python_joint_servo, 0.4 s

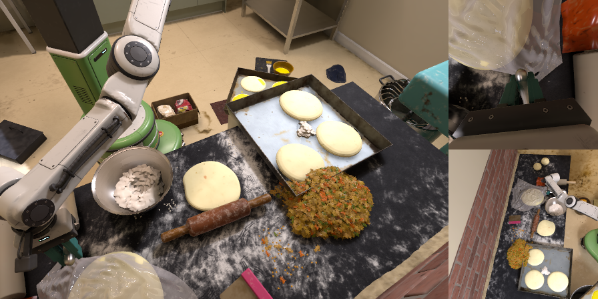R joints 73 67 60 32 -40 -76 122, 358 -696 30, 19 -18 -96, -69 -72 0, 21. Torso joints 493. Camera 714 -743 653, -14 58 -80, 96 28 4
arm.servo_j([1.268, 1.167, 1.053, 0.550, -0.704, -1.330, 2.125])
arm.gripper.move(0.021)
torso.move(0.493)

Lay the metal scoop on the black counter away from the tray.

arm.servo_j([1.283, 1.163, 1.043, 0.511, -0.701, -1.303, 2.141])
arm.gripper.move(0.042)
